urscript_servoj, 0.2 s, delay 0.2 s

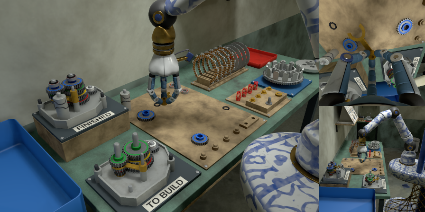R joints -8 26 30 103 -17 54 -111, 443 241 111, 1 0 -100, -92 40 -1, 12, tips 0 -13 146, 12 8 146, -13 8 145. Torso joints 499. Base. Camera -231 552 528, 79 -34 -51, -42 -91 -3
servoj([-0.1469, 0.4599, 0.5311, 1.8006, -0.2890, 0.9461, -1.9336])
rq_move(233)
set_thumb([0.000, -0.013, 0.146])
set_index([0.012, 0.008, 0.146])
set_middle([-0.013, 0.008, 0.145])
set_torso([0.499])
set_base([0.000, 0.000, 0.0000])

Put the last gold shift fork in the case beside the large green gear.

servoj([-0.2246, 0.3842, 0.6572, 1.8591, -0.2801, 0.9821, -2.0301])
rq_move(254)
set_thumb([0.000, 0.005, 0.136])
set_index([-0.010, -0.006, 0.131])
set_middle([0.009, -0.006, 0.130])
